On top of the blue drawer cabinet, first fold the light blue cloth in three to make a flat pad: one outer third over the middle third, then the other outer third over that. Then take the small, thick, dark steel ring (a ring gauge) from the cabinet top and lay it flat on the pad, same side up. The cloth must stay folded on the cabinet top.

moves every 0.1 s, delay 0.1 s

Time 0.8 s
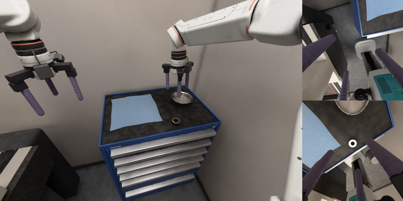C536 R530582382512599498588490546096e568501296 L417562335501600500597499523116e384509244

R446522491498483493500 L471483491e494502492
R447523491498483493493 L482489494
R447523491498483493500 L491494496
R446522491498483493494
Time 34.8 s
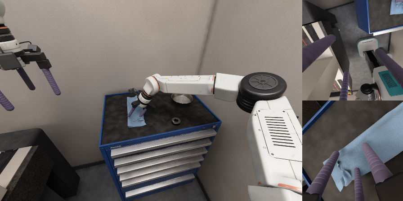C536 R472625389450586509474476594069e584551331 L405555332500600500597500523116e380510238

R496500493
R497501494500499499511
R497500494
R497501493500500500512
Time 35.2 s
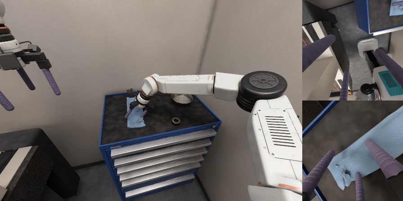C536 R470625387451587509474476593091e584550330 L405555332500600500597500523116e380510238

R496499493499500500500
R496499493498500500512
R496496493497500501500
R497494493497500501500
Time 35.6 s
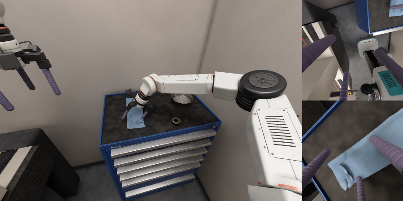C536 R468623384451587507474478594114e583549331 L405555332500600500597500523116e381510238

R497492491
R499489490499500500492
R506486493500500500493
R513484497502500500481
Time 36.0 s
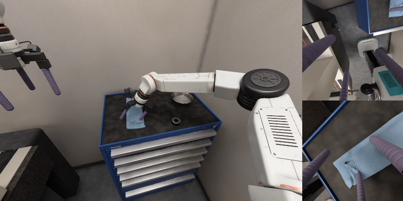C536 R468620381450587505474480594111e583548330 L405555332500600500597500523116e381509238

R519482502503500500500
R522480505503500500483
R519484506502500499500
R513490503
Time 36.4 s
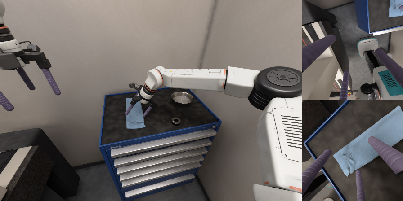C536 R476612383450586509474476594107e590545326 L405555332500600500597500523116e380509238

R506495501
R502498500501500500500
R500499499
hold
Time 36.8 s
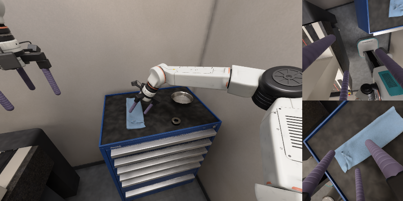C536 R478611384451587509474475593090e592544325 L405555332500600500597500523116e381509238

hold
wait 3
R499499499
hold
hold
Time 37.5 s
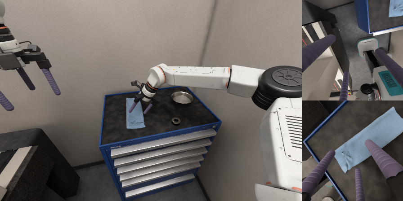C536 R478611384451587510474475593090e592544325 L405555332500600500597500523116e380509238

hold
R496504499500497499482
R491510498500494498460
R486516498499492497460
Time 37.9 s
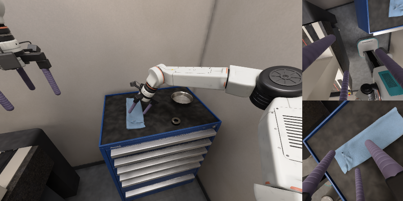C536 R476612384452587508471475592080e590544326 L405555332500600500597500523116e380510238

R484519498499491497466
R488517499499493498500
R495515499
R499513499499499500500
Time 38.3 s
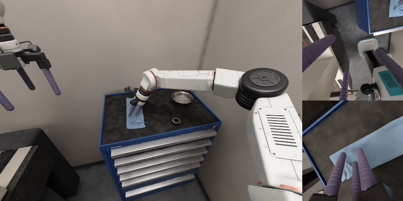C536 R471620383455589501460478589034e583547330 L405555332500600500597500523116e381509238

R501512498
R501511499499500500500
R501510499499500500505
R500505498
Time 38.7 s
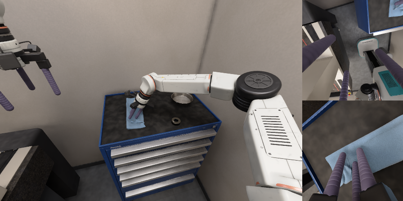C536 R470627383455589499459480589034e581551332 L405555332500600500597500523116e380509238

R499500497500500500514
R499500495
R499501495500500500508
R498501495
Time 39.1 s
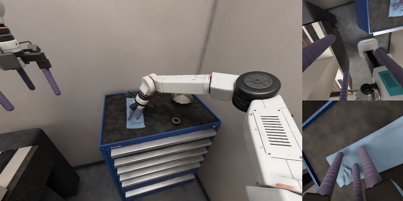C536 R470626383455589499459480589052e581551332 L405555332500600500597500523116e380510238

R499501496500500500508
R498501495
R499501495
R499501496
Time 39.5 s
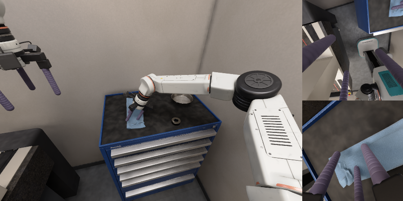C536 R469626381455589500459479589063e581550331 L405555332500600500597500523116e380510238

hold
hold
R501502496500496496506
R502502494500492490515
R501503492501490487500
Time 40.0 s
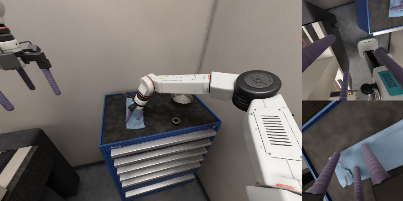C536 R469626380457590499457480588063e579549331 L405555332500600500597500523116e380510238

R501503492501490487523
R502503493501493488500
R502504493501495490511
R501503493501496492500
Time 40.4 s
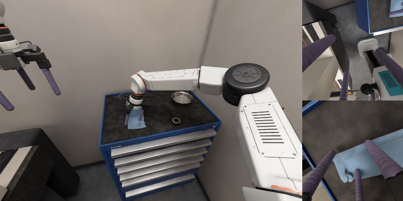C536 R469627378474597496442488581088e569544332 L405555332500600500597500523116e381510238

R501502493501497495511
R501501492500498497500
R501501493
R500501495
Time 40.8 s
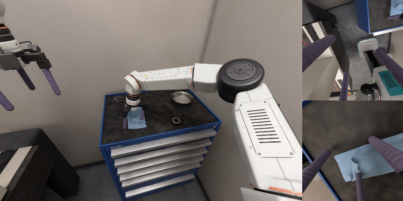C536 R469627375483599497438492578110e564541331 L405555332500600500597500523116e381509238

R500500497
R501495497499500502500
R502489496499500503497
R503483496500500503500
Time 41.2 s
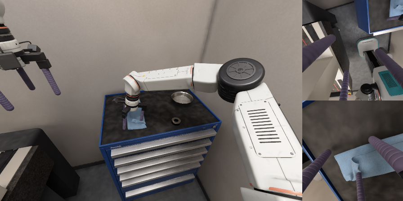C536 R469626374482598496438491578110e566540330 L405555332500600500597500523116e381509238

R504480497500500502494
R506477501
R508475504
R507480504
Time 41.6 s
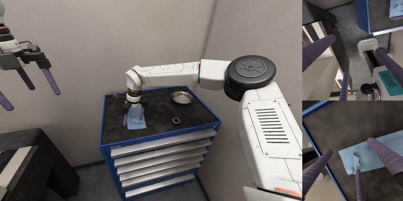C536 R470618373480598496438490578102e568538329 L405555332500600500597500523116e381509238

R506487502
R503493501
R502497500500500500497
hold
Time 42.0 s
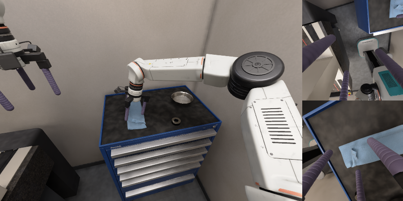C536 R472612375480598496438490578102e570535328 L405555332500600500597500523116e381509238

hold
hold
hold
hold
R509500498501499499496
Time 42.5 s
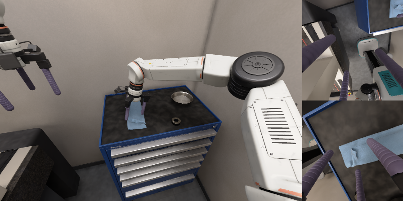C536 R472612375480598496438490578099e570535328 L405555332500600500597500523116e381509238

R519500498501497498483e509496496
R532500498501496497500
R543500498501494496500
R554500498502493495500
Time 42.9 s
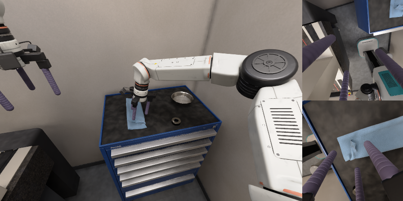C536 R483613374483599497434491575082e575534326 L405555332500600500597500523116e381509238

R561500499502492493500
R565499498502491493500
R564499498502492493497
R558500498502493493497
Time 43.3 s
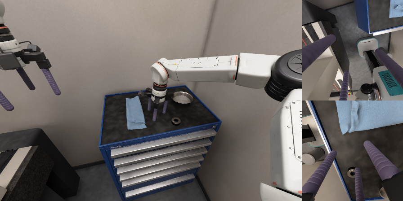C536 R509613374492600499424495565082e591532319 L405555332500600500597500523116e380509238

R551501498501494494497
R541505498501496496500
R533508498
R524508499
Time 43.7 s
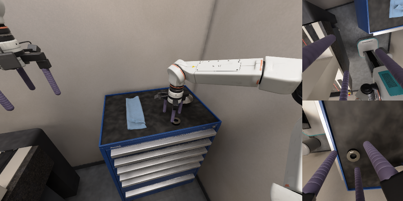C536 R529615373498600501420498559079e604532311 L405555332500600500597500523116e380510238

R516506499
R508503499500500499500
hold
R500499499
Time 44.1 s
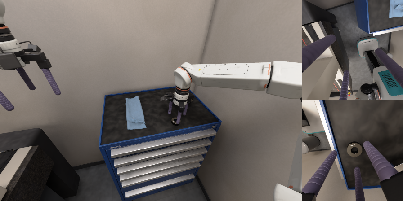C536 R535617373499600500420499559079e609535309 L405555332500600500597500523116e380509238

hold
R500500499500500500496
R500506501500500499500
R500512503500500499497
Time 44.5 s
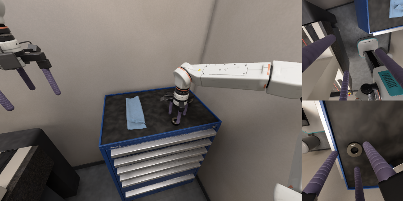C536 R535618374499600500419499559075e609534309 L405555332500600500597500523116e380509238

R500517503
R501518501
R501516499500500500500
R500513498
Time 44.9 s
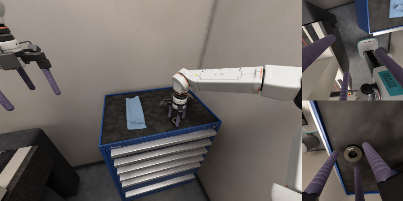C536 R536625375500600500419500559073e607537311 L405555332500600500597500523116e380509238

R500506499
R500501499
hold
R500499499500500500485
R500499499
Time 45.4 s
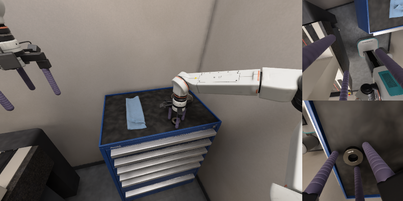C536 R535628375500600500419500559073e607538312 L405555332500600500597500523116e380509238

hold
hold
R500499499500500500484
hold
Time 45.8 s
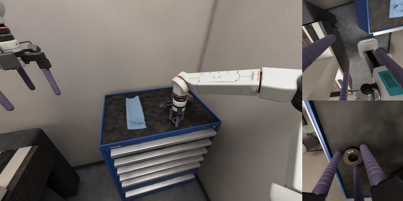C536 R535628375500600500419500559053e607538312 L405555332500600500597500523116e380509238

hold
hold
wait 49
R500492499
R500483499
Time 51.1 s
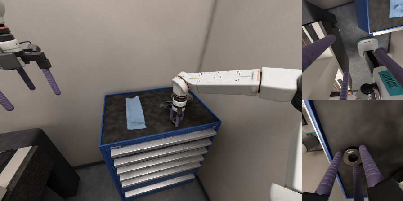C536 R535628375500600500420501559052e607538313 L405555332500600500597500523116e380509238

R496474500
R490470502
R476474507
R462481513
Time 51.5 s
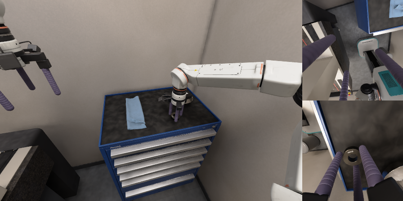C536 R532617376500600500420500559052e605534311 L405555332500600500597500523116e380509238

R452490517
R447495518
R446497518
R446498518
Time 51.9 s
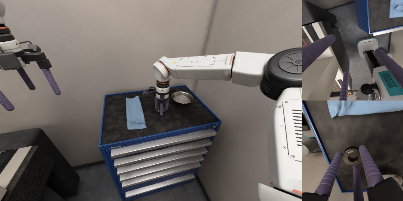C536 R511614384501600499420502559052e587531320 L405555332500600500597500523116e381509238

R448498517
R451499516
R458501515
R465503513
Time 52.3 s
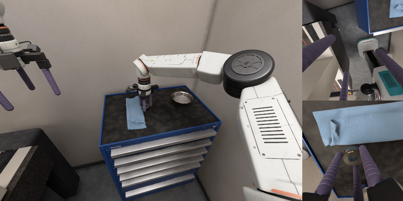C536 R488614392501600499419501559052e565534328 L405555332500600500597500523116e381509238

R471506511
R475508510
R480506507
R487503504
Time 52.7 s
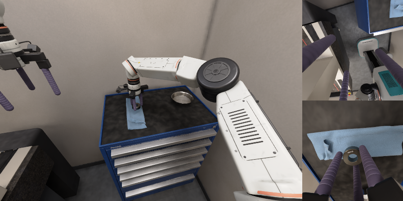C536 R475617397501600499419501559052e549540331 L405555332500600500597500523116e381509238

R495501502
R500499500
hold
hold
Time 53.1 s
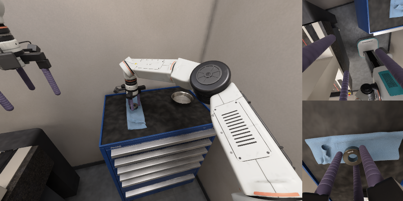C536 R472618398500600500419501559052e545542331 L406555332500600500597500523116e381509238

hold
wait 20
R503506499
R504514499
R504516500
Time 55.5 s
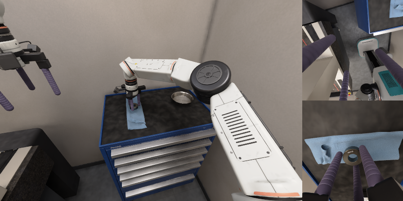C536 R473619398501600500419501559052e545543331 L405555332500600500597500523116e381509238

R503513500
R502510499
R501507498
R501503498
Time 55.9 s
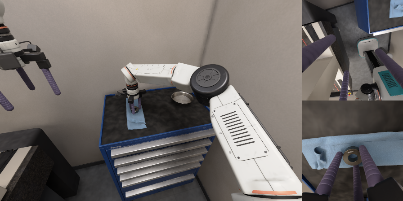C536 R473626398500600500419501559052e546546332 L405555332500600500597500523116e381509238

R502500499500500500510
hold
hold
hold
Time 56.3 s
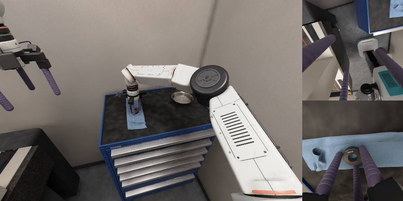C536 R474627398501600500420501559057e546546333 L405555332500600500597500523116e381509238

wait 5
R502499499
hold
hold
hold
R501490499500500500505
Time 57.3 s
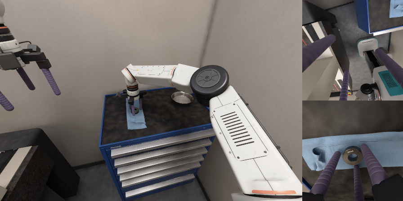C536 R474627398501600500419501559062e546546333 L405555332500600500597500523116e381509238

R501481498500500500513e495492496
R503471495e498486494
R506464491500500500523e503483493
R511459483e513476489
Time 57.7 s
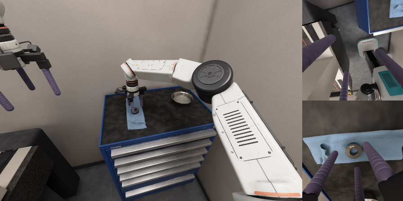C536 R474618397501600500419501559080e546542331 L406555332500600500597500523116e381509238

R515458474500500500509
R516460472
R515466475500500500504
R511475481
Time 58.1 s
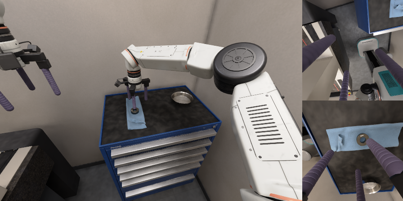C536 R480599386500600501420500559100e557527324 L405555332500600500597500523116e381509238

R507484488
R503492494
R501497498499500500500
hold
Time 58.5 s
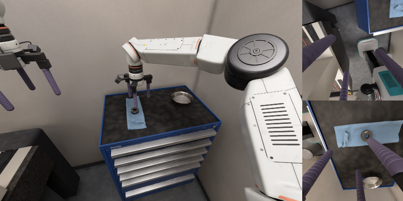C536 R482595383500600500420500559100e560525322 L405555332500600500597500523116e381509238

hold
hold
hold
hold
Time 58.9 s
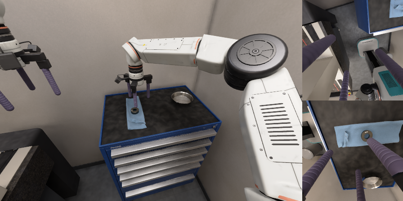C536 R482595383500600500420500559100e560525322 L405555332500600500597500523116e381509238

hold
hold
hold
hold
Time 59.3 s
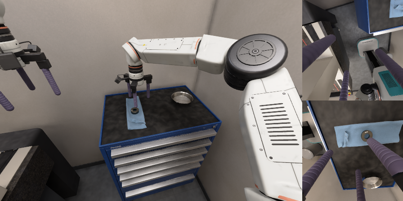C536 R482595383500600500420500559100e560525322 L405555332500600500597500523116e381509238

done
